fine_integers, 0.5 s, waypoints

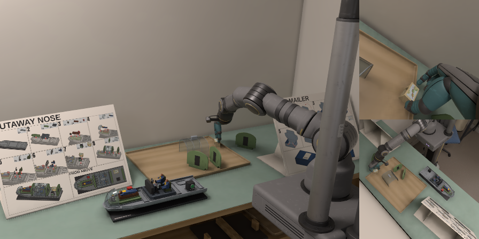R 686 -7 41, 0 0 -100, 93 -36 0, 26, tips 13 12 104, 13 67 105, 6 36 62. Base. Camera -670 864 710, 84 -42 -34, -44 -90 2
68562,-673,4071,25862,17813,-74,2636,1255,1249,10403,1256,6670,10540,559,3621,6192,0,0,0

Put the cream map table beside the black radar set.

68603,-645,2660,25818,17782,30,1667,1262,1950,10472,1257,5938,10543,560,3622,6203,-2,16,0
